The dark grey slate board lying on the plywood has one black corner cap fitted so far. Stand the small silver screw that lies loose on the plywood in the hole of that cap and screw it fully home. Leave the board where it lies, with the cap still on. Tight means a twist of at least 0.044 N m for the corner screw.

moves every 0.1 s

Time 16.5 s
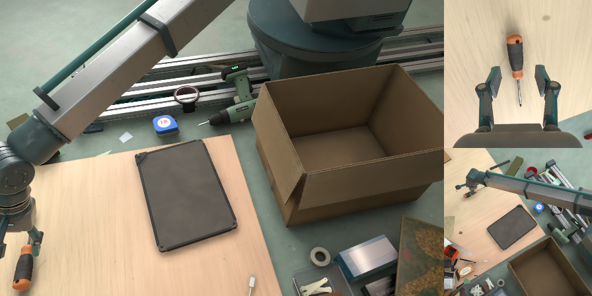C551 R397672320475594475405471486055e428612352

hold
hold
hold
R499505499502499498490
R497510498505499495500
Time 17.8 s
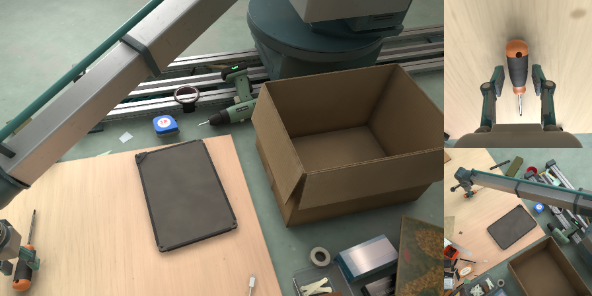C551 R393687317499600499402499480045e410623334

R500512500
hold
R500501500
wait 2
R500500500500500500481
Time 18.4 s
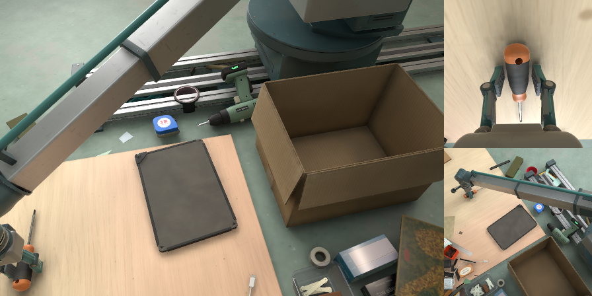C551 R393691317500600500402500480045e410626334

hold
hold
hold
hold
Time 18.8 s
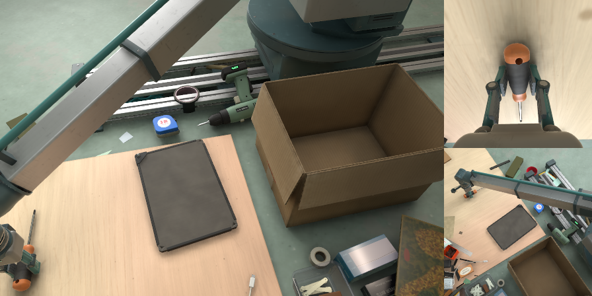C551 R393691317500600500402500480032e410626334

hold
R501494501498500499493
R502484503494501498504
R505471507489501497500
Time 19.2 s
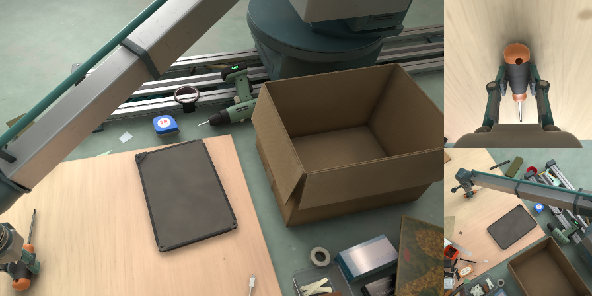C551 R394689317501600497402500480032e410625336

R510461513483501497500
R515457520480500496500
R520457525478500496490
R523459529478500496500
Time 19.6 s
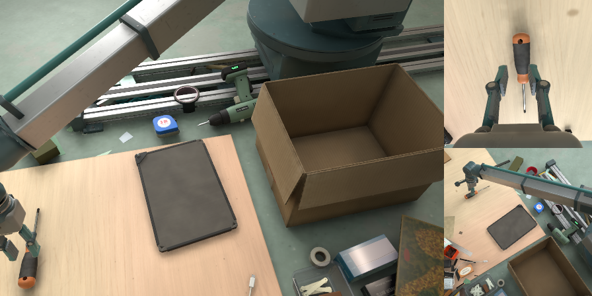C551 R398675323505597476402500481033e413613353

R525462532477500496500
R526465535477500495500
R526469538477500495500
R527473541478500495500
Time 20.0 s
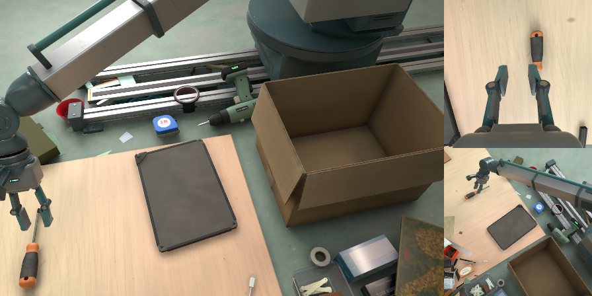C551 R407662335510586451402500481033e420607378

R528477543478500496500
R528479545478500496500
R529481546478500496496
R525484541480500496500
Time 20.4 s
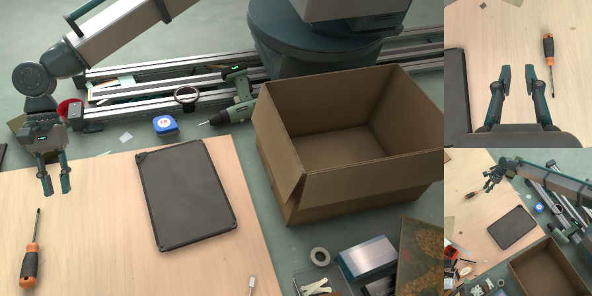C551 R417654350513570430402500481023e429607403

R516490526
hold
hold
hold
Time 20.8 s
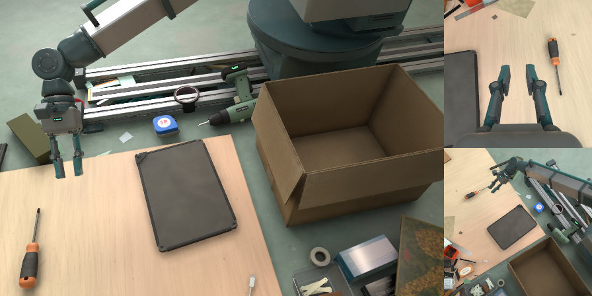C551 R421652356515561423402500481025e432609413

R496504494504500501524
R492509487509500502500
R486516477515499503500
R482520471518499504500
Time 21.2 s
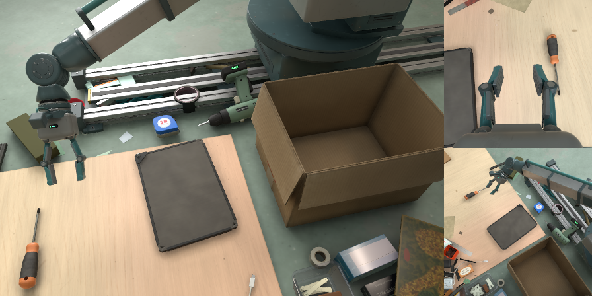C551 R418654353514568428402500481050e430608407

R479522468521499504500
R479523467521499505500
R479523467522500505500
R479523467522500505500
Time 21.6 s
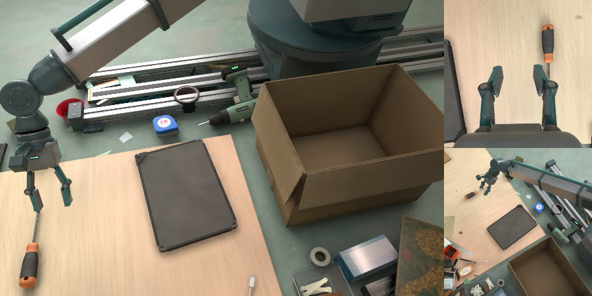C551 R411662342511584448402500479049e424608386

R479522467522499505500
R479523468522499505500
R480523468522499505500
R480523467522499505500
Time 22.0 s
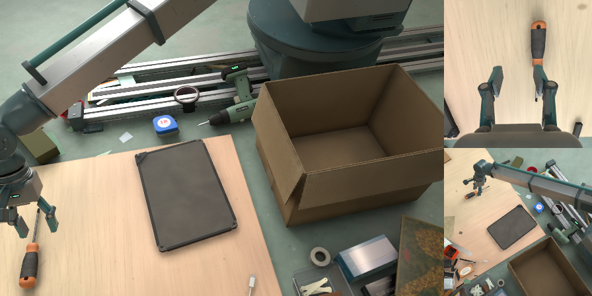C551 R404670330506596472402500478049e419610363

R479524467522499505500
R480527468520499504500
R484534476516500503500
R491539485510500502500
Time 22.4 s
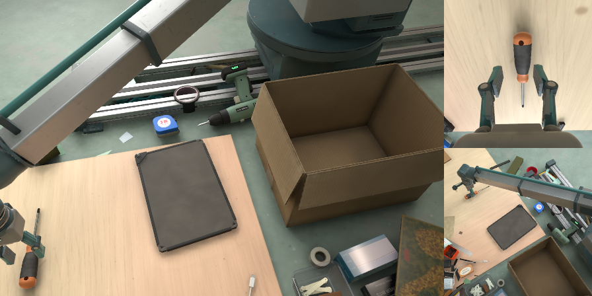C551 R397680319501600496403500477049e413616339

R496535494
R499526497
R500514499
hold
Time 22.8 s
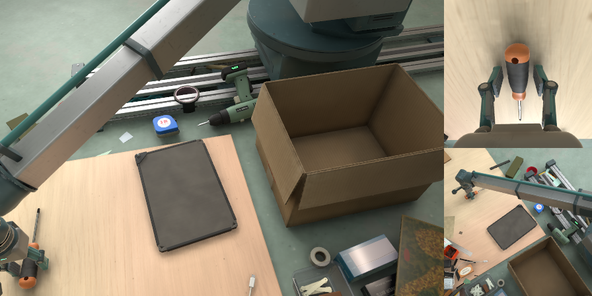C551 R396690318500600500403500477049e412626335

R500501500
hold
hold
R500500500500500500460
R500500500500500500460
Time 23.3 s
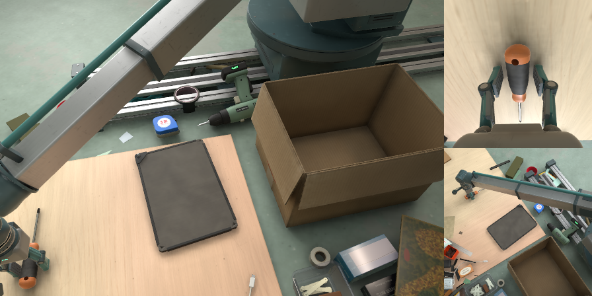C551 R396690318500600500403500477047e412626335

R500500500500500500460
R500500500500500500460
R500500500500500500467
hold
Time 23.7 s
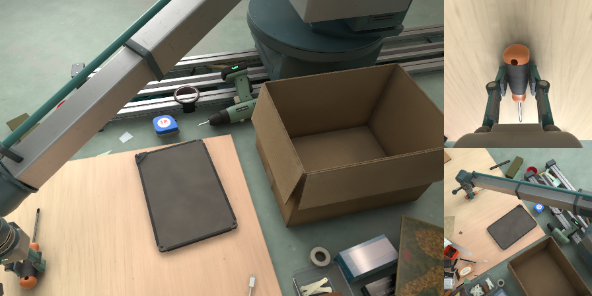C551 R396690318500600500403500477032e412626335

hold
hold
R501494501498500500500
R502484503494500499500
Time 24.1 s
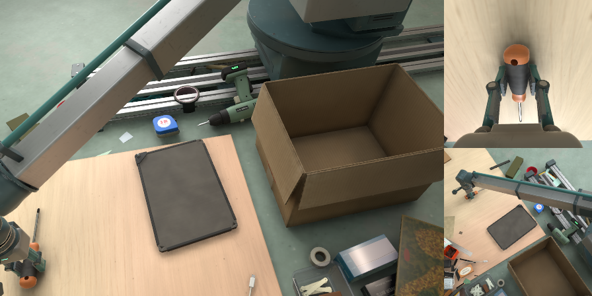C551 R396690318500600498403500477032e413626335

R505471508489500497500
R509461513484500496500
R514457520480500495500
R519457525478500495500
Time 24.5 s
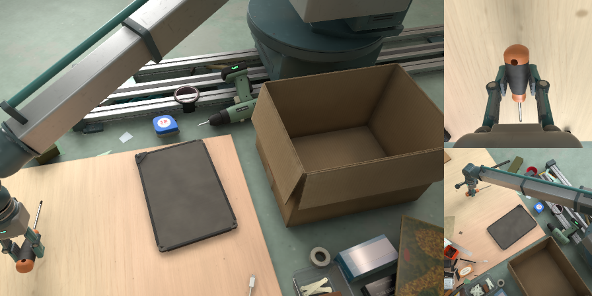C551 R400677322505598479403500477032e414616348

R522459529478500495500
R523461532478500495500
R524464534478500495500
R525468537478500495500
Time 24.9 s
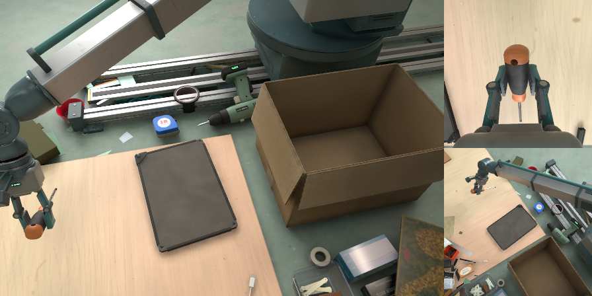C551 R408663334510588454403500477032e420607372

R526473540478500494500
R527477543478500494500
R526480545478500495500
R526481545478500495500
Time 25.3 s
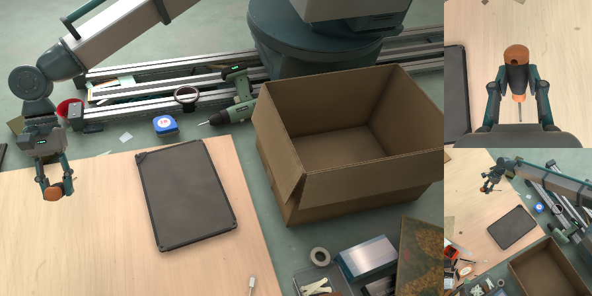C551 R417655349515572433403500477032e427607398

R526482546478500495500
R526483546478500494500
R525485546478500495500
R523491546478499495500
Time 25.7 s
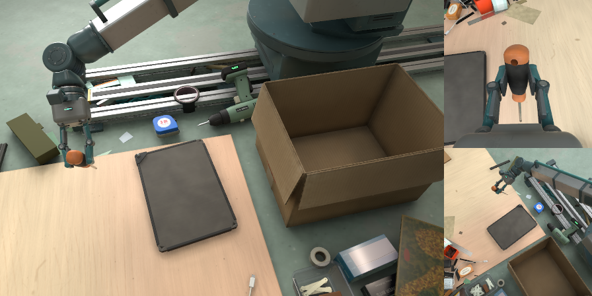C551 R426649365519551416403500478032e435611421

R520496546478499495500
R518502547478499495500
R517504546478500495500
R517506546479500495500
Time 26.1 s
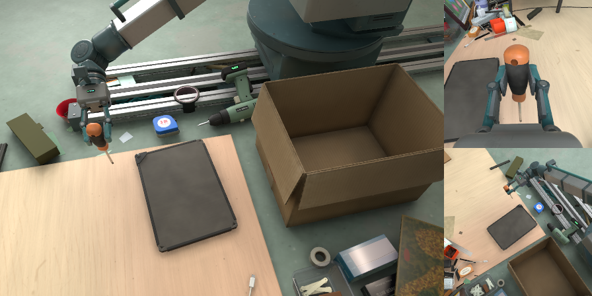C551 R432650381522525406403499477032e440623441

R513508539481500495500
R508512529486500496500
R503514517490499497500
R500514510494499498500
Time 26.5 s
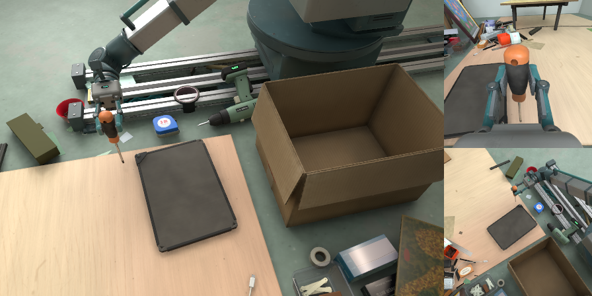C551 R435654391523508403403500477032e443635453

R499510505
R500505502498500500500
R500504500
hold
R499504499501500500500
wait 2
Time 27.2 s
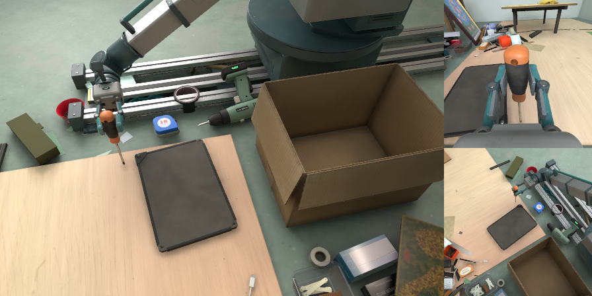C551 R435655392523505403403500477032e442639454

R500504499505500501500
R500505499509500502500
R500505500515500504500
R500505501520500504500
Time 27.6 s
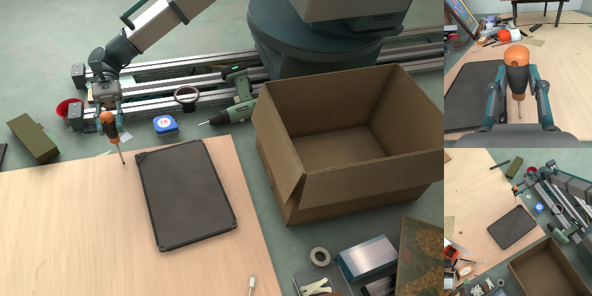C551 R435655392523514404403499477032e442635454

R500505501524500505500
R500504500525500505500
R500504500525500505500
R500504501525500505500
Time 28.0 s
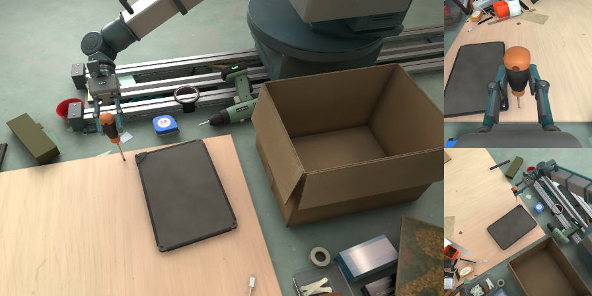C551 R435655391521541411403500476031e444623451

R500504501524500505500
R500502501523500505500
R500500500522501506500
R500499500522501506500
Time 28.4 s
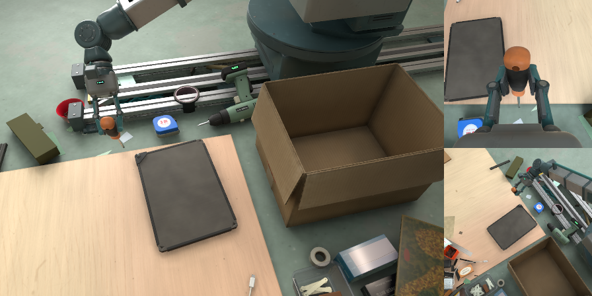C551 R435656392518565426403500477031e446611444

R500499499522500506500
R500499500522500505500
R500499500522500505500
R500500500522500505500
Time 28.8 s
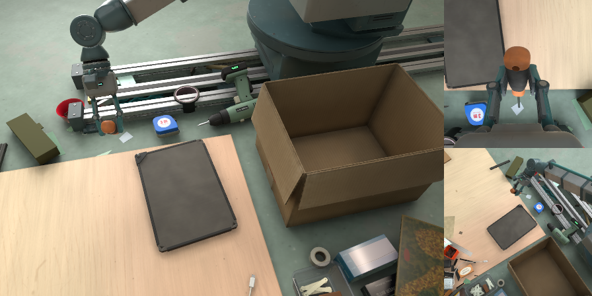C551 R435656392513583446403500477031e448602435

R499500499522500505500
R500500499522500505500
R500499499522500505500
R500500500522500505500
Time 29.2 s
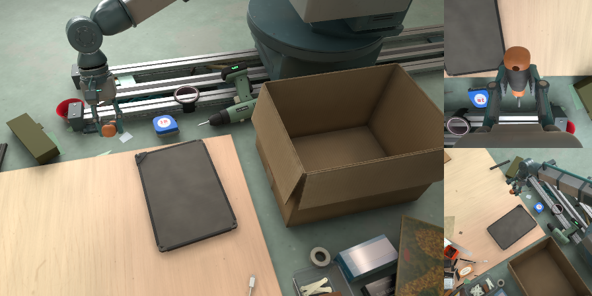C551 R435656391508595470403500477031e451596423

R500500499522500505500
R500500500522500506500
R500500499522500505500
R500499499521500505500
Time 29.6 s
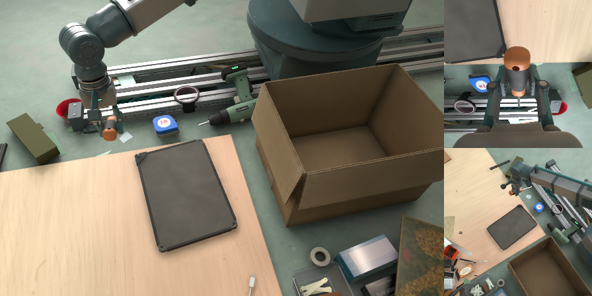C551 R435656391501600495403500477031e453593411

R500494499514500503500
R500487500507500502500
R500477500499500500500
R500471500496500499500
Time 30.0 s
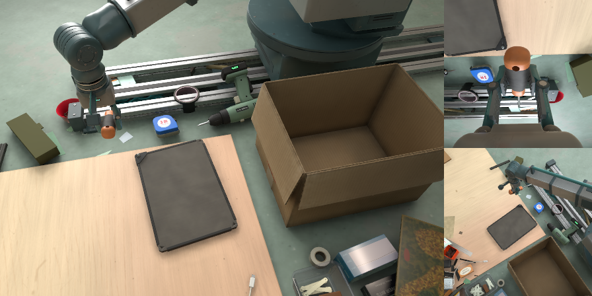C551 R435651391499600503403500477031e454590404

R501476500496500499500
hold
hold
hold
R499501500495500499500
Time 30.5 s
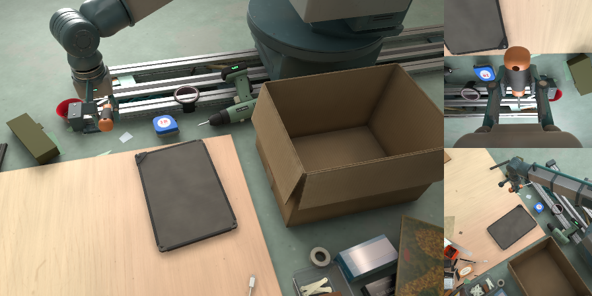C551 R435646391500600501403500477031e454584406

R499502500491500498500
R500503501485500496500
R500503501481500495500
R500503501479500495500
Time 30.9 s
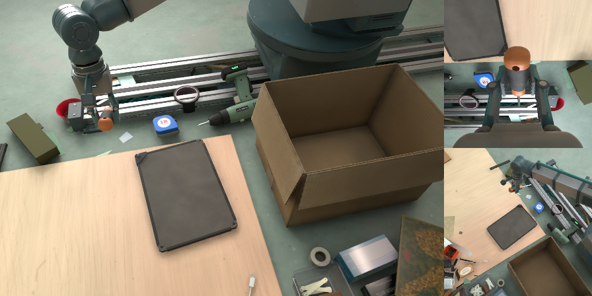C551 R435647391504599486403501477031e453586414

R499503501478500495500
R500503500478500495500
R500503501478500495500
R500503501478500495500
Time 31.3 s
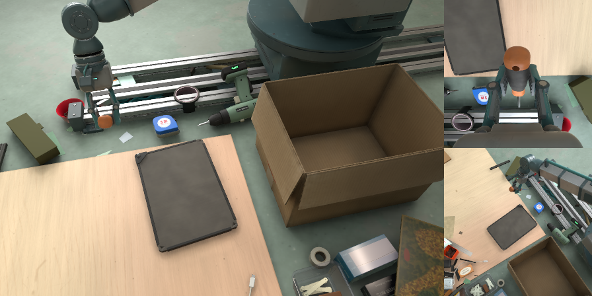C551 R435648391510591460403500477031e450590427

R499502501478500495500
R499502501478500495500
R499502501478500495500
R500502502478500495500
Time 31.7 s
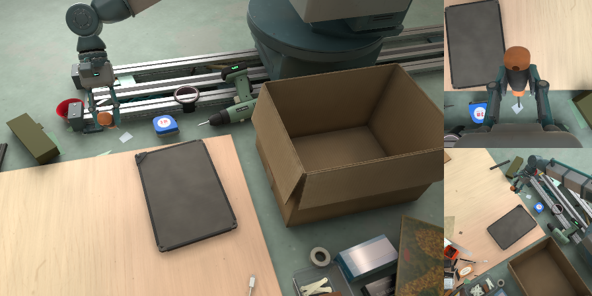C551 R435649392515577438403500477031e448598438

R500503501478500495500
R500502502479500495500
R499502501479500495500
R499502502478500495500
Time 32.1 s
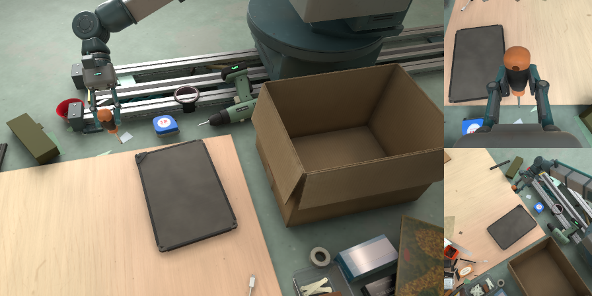C551 R435650392519557420403500477031e446608447

R499502502478500495500
R500502502478500494500
R500502502478500494500
R499502502478500495500
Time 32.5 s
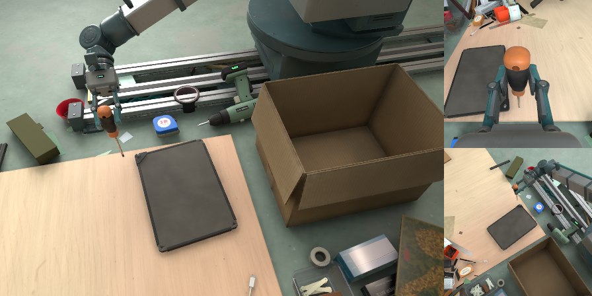C551 R435650393522532408403500477031e443621453

R499503502479500495500
R499508502484500496500
R499513502489500497500
R500515501
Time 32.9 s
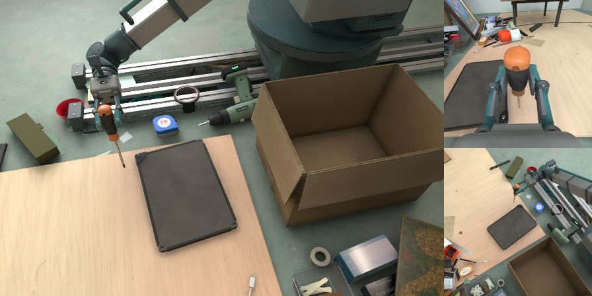C551 R434653393523511403403500477031e442634455

R500513500
R500509500
R500504500
hold
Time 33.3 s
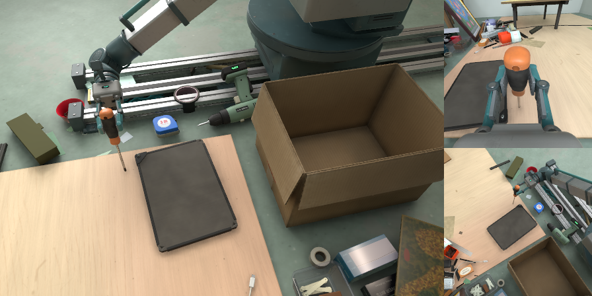C551 R434656394523508403403500477031e441638456

hold
R500504499505500501506
R500505499509500502500
R500505499516500504500
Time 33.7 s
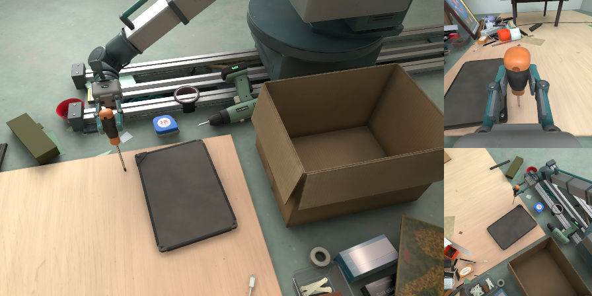C551 R434656393523513404403500477032e442636455

R501505500520500505500
R501505500523500505500
R500504499523500505500
R500504499524500505500
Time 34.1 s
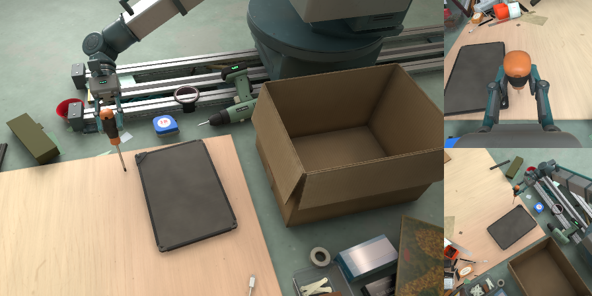C551 R435656393521538410403500477031e443625453

R500504499524500505500
R500505500524500506500
R500505500524500506500
R500505499524500506500
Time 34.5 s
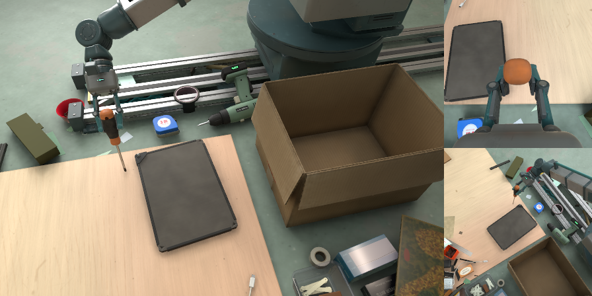C551 R435655393518561423403500477031e445613447

R499505499524500506500
R500506499523500506500
R500506499523500506500
R500506499523500506500
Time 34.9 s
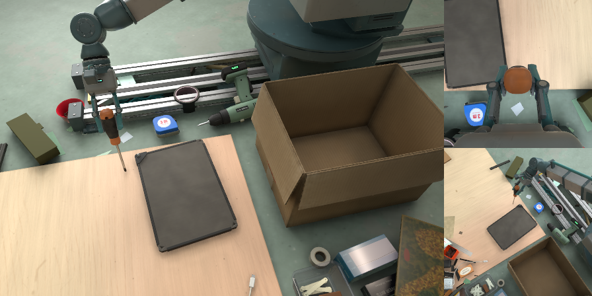C551 R435655393514580442403500477031e448603438

R500506499524500506500
R500506499524500506500
R500507499524500506500
R500507499524500505500
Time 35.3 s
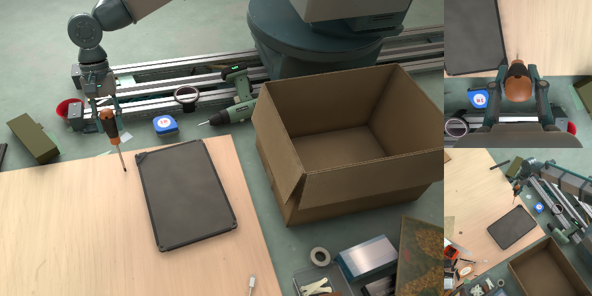C551 R435655393508593465403500477031e450596427

R500506499523500505500
R500501499516500503500
R499494499510500502500
R500486498508500502500
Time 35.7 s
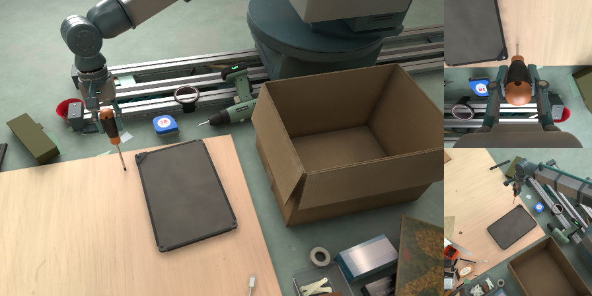C551 R435654393505598482403501477031e452593418

R500478497511500503500
R501477496513500504500
R500480496514500504500
R500487497
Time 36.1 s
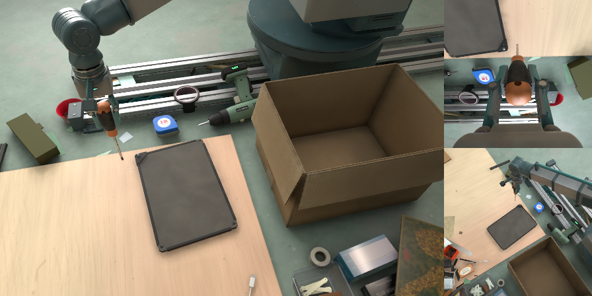C551 R435647392500600497403500477031e454586410

R500494498505500501500
hold
hold
R500500500
hold
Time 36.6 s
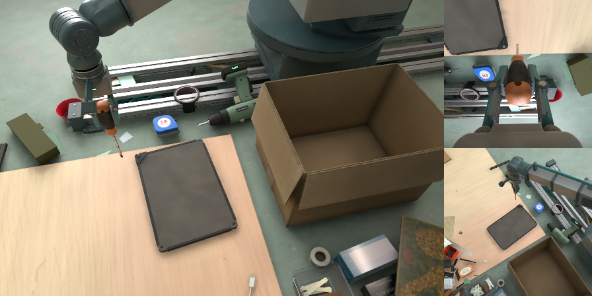C551 R435646392500600500403500477031e454585407

R501500500500488500504
R503500501500466500500
R504500501500446500500
R505500501500435500500
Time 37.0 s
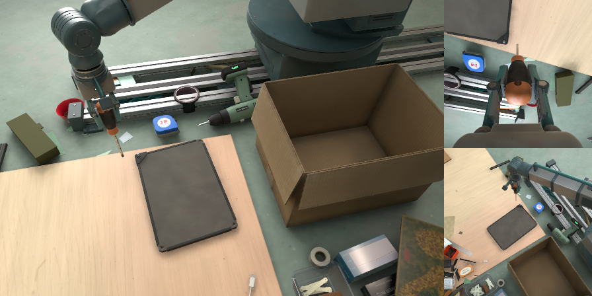C551 R436646392500600500421500439031e455585407

R505500501500432500500
R506501501500432500500
R506501502500432500500
R506500502500432500500
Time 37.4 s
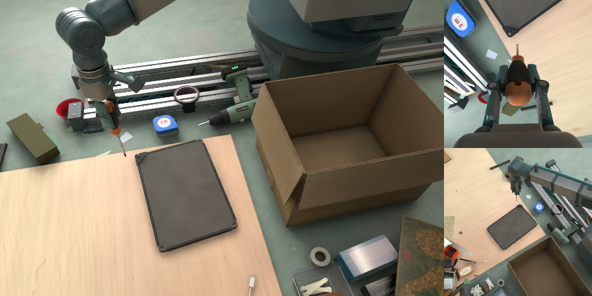C551 R438646392500600500490500400031e457585408

R506500502500431500500
R506500502500431500500
R506500502500431500500
R506500503500432500500
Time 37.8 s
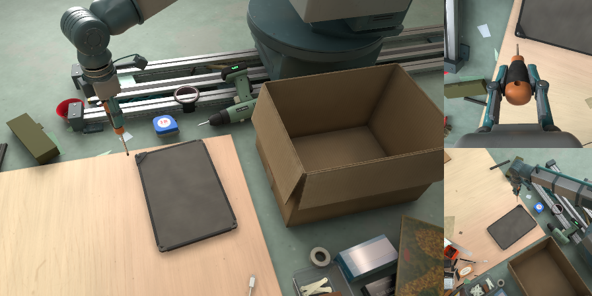C551 R440646393500600500567500426031e458585409

R506500503500432500500
R506500504500432500500
R505500504500431500500
R505500504500431500500
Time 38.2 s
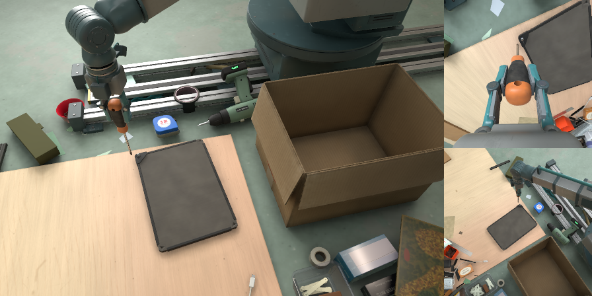C551 R442647394500600500600500498031e460585410

R505500503500431500500
R505500503500432500500
R504500503500432500500
R504500503500432500500
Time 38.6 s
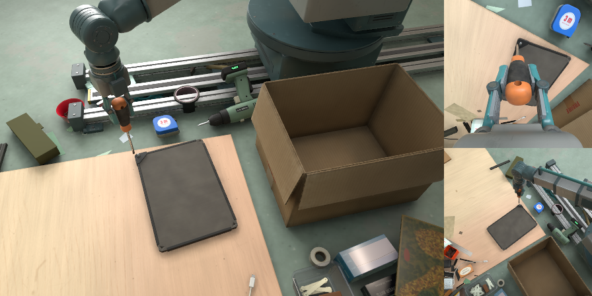C551 R443647396500600500569500572031e462585411

R503500503499431500500
R503500503499431500500
R503500503499431500500
R504500503500432501500
